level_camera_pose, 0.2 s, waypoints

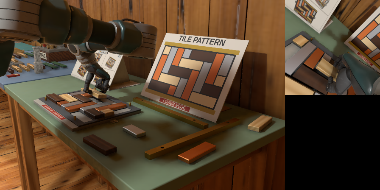R -194 341 1136, -18 98 -13, 78 22 58, 19, tips 17 23 107, 17 69 108, 7 45 63, -10 42 56, -22 41 51. Base. Camera 1232, 0 29 96, 100 2 0
R452585534482598487578522558019t500500500i500500500m500500500r500500500l500500500 B500500500

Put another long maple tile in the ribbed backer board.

R452586533482597485577524559004t500510496i502490496r500500501l501500500
